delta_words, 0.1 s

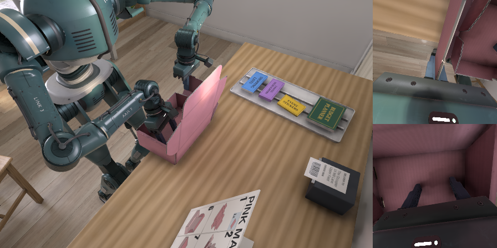R -57 727 583, 31 94 -14, -43 1 -90, 69. L 5 668 794, 3 100 2, -55 3 -84, 2. Base. Camera 744, 0 75 66, 100 0 0

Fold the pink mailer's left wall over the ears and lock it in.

R down 13 near 4 tipaway 0 open 1 L left 11 up 17 near 17 tipaway 0 close 2 B500500500
